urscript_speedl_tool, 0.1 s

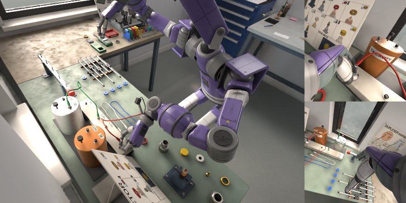R -148 405 817, 8 99 -11, -82 0 -58, 96, tips 15 -12 123, 21 106 124, 4 106 125, -13 107 122. L -69 661 367, -73 68 -4, -6 0 100, 2, tips 17 -34 106, 18 -57 108, 7 -45 63, -10 -43 56. Base. Camera 720, 8 73 68, 99 -11 0

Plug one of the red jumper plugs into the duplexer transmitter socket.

speedl(in_tool([0.000, 0.000, 0.000, 0.00, 0.00, 0.00]), a=5) # right
rq_move(0) # right
set_thumb([0.000, 0.000, 0.000]) # right
set_index([0.000, 0.000, 0.000]) # right
set_middle([0.000, 0.000, 0.000]) # right
set_ring([0.000, 0.000, 0.000]) # right
speedl(in_tool([-0.005, -0.002, 0.023, 0.00, 0.00, 0.00]), a=5) # left
rq_move(254) # left
set_thumb([0.000, 0.000, 0.000]) # left
set_index([0.000, 0.000, 0.000]) # left
set_middle([0.000, 0.000, 0.000]) # left
set_ring([0.000, 0.000, 0.000]) # left
set_base([0.000, 0.000, 0.00])
